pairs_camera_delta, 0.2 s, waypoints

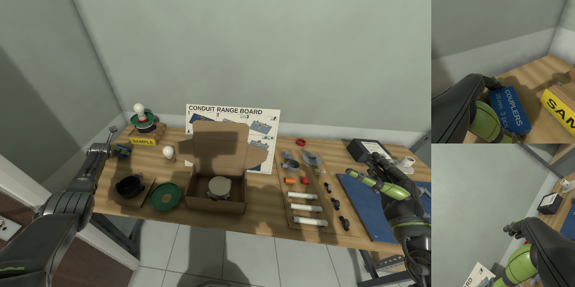R 388 55 412, -47 -65 59, 88 -30 37, 96, tips 15 -12 123, 21 106 124, 4 106 125, -13 107 122, -28 104 102. L -512 41 843, 20 25 95, 94 24 -26, 86, tips 15 3 125, 24 -98 126, 7 -98 125, -10 -40 59, -21 -40 54. Base. Camera 1432, 0 -75 -67

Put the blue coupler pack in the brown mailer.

R: rotation rx=+0.1 ry=+0.0 rz=+0.0 | L: position x=+3 y=-18 z=-28 rotation rx=+0.1 ry=+0.1 rz=-0.1 grip=-15 thumb thumb_x=+1 thumb_y=-11 thumb_z=+1 index index_x=-1 index_y=+6 index_z=+1 middle middle_x=+0 middle_y=+5 middle_z=+0 ring ring_x=+0 ring_y=-1 ring_z=-2 little little_x=+0 little_y=-1 little_z=-2 | base forward=+0 left=+0 turn_left=+0.0
